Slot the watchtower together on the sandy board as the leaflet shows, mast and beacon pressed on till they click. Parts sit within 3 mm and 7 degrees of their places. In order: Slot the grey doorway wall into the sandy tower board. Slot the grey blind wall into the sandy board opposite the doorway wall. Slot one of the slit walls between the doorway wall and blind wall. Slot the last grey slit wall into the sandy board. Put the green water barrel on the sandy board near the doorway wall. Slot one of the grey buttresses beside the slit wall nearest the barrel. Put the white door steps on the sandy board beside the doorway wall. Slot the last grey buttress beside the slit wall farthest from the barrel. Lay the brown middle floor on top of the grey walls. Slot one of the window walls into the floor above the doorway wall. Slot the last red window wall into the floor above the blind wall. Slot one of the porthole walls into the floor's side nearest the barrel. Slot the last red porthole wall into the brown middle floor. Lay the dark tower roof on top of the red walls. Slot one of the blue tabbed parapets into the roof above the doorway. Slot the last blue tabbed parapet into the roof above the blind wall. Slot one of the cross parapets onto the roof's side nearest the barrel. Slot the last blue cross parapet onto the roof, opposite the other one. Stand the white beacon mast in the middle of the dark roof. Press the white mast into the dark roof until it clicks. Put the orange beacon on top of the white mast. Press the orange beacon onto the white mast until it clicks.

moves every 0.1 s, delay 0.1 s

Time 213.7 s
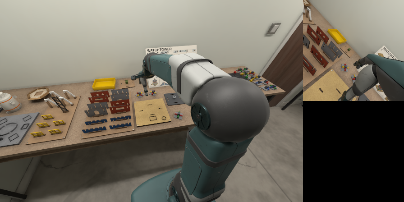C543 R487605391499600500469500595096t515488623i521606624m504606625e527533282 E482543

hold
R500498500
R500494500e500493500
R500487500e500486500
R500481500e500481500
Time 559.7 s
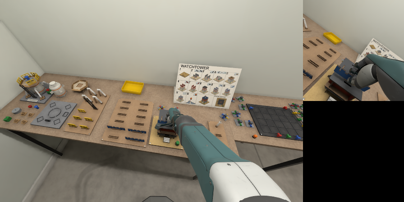C550 R521638330486599508518495598000t515540624i525553626m506554625e527538224 E591550

R501502500
hold
hold
hold
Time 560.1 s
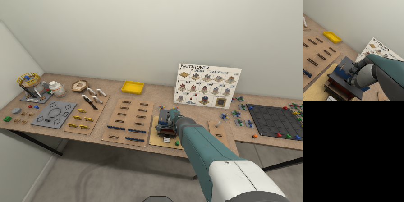C550 R522640330487599508518495598000t515540624i525553626m506554625e528539225 E591550

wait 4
R501501499501501501500
R501503499501502501500
R501503500
R500503500
R500503500
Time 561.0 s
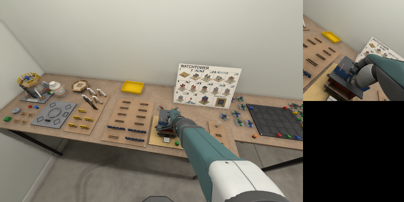C550 R522641330486599509519494598000t515540624i525553626m506554625e528539226 E591550

R500503500
R500503500
R500504500
hold
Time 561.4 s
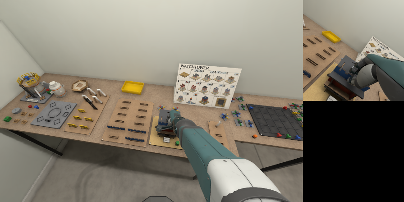C550 R522642330486599509519494598000t515540624i525553626m506554625e528539226 E591550

hold
hold
R500502499t504522491i496486494
R500504499
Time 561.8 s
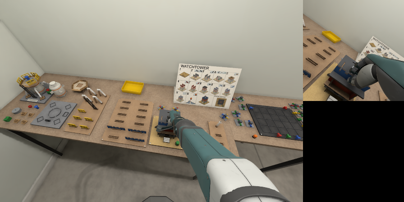C550 R522643330486599509519494598000t515540624i525553626m506554625e528539227 E591550

R500505500
R500505500
hold
hold
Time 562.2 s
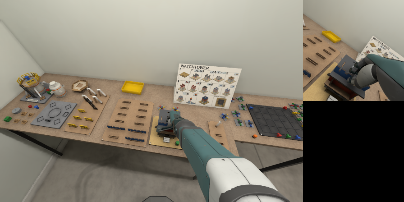C550 R522643331486599509519493598000t516540624i526552626m506554625e528540227 E591550

R500503500
R500501500t502517493i496489495m500493496
Rt501506498i498496499m500498499
Rt500499500i500501500m500501500
Rt500497500i500503500m500503500
Rt500495500i501505500m500505500
Rt500493500i499510500m500507500
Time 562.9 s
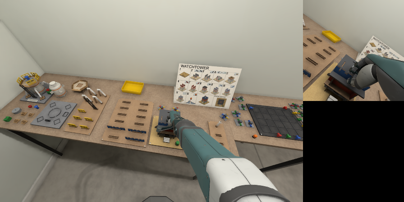C550 R522643330486599509519494598004t515536624i526555626m507557625e528540227 E591550

Rt500495500i499507499m500505500
Rt500498500i498504499
Ri499500500
hold
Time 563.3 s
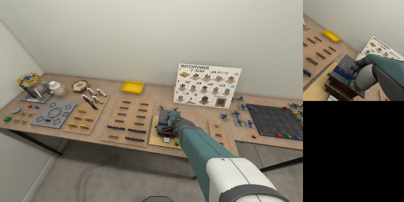C550 R522643330486599509519494598014t516532624i524562625m507562625e528540227 E591550

hold
R500485499
R502472498500501501500
R515471494499505502500
R528478490498509503500
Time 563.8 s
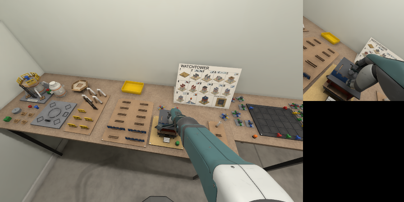C550 R523636330485598509521494598014t516532624i524561626m507562625e528538224 E591550

R530487490497510503500
R525494491498508503500
R514498495499505501500
hold
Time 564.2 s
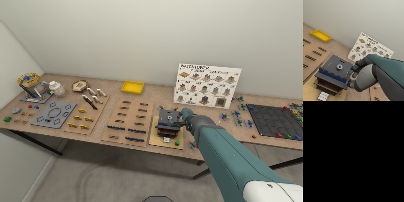C550 R534631326482598508534498594014t516532624i524561626m507562625e530536218 E591550

R502500500
hold
hold
hold
B496500504
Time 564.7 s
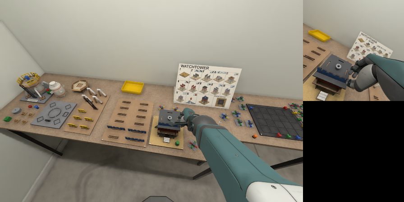C550 R535631326482598508534498594014t516532624i524561626m507562625e531535217 E591550

B484500516
B469499533
R495500500 B456498547
B448497554
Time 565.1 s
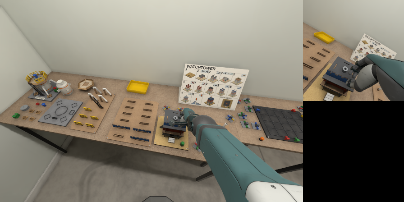C550 R534631326482598508534499594014t515532624i524561626m507562625e529536217 E590550

B448498553
R501499499500500500500 B453498548
B464499537
B480499521
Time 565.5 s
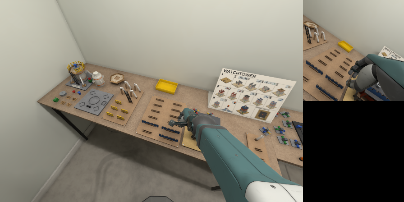C550 R535631326482598508534498594014t516532624i524561626m507562625e531535217 E591550

R503500500
hold
hold
R498500499
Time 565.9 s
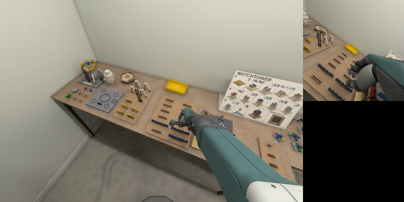C550 R535631326482598508534499594014t516532624i524561626m507562625e530536218 E591550

hold
hold
hold
hold
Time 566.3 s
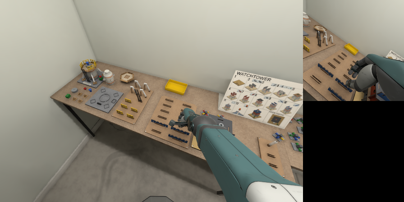C550 R535631326482598508534498594014t516532624i524561626m507562625e530535217 E591550

hold
hold
R501511499
R503524499500501500500
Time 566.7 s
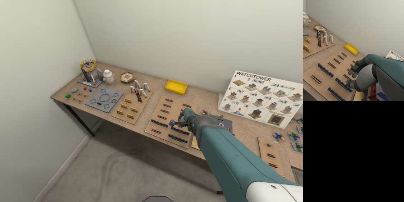C550 R535633326482598508534498594014t516532624i524561626m507562625e531536218 E591550

R505535499500502501500
R505542498500502501500
R505546497499502501500
R506546498
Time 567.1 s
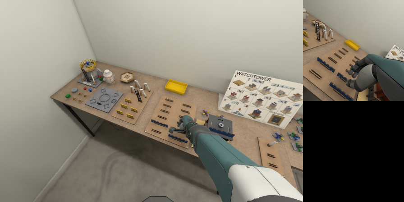C550 R537650325481598508537500593014t516532624i524561626m507562625e532540228 E591550

R506541498500502500500
R504533498
R502523498500501500500
R501513499
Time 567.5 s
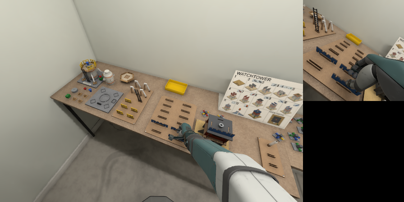C550 R539665324481598508538500592014t516532624i524561626m507562625e534546237 E591550

R501506500
hold
hold
hold
R500509500
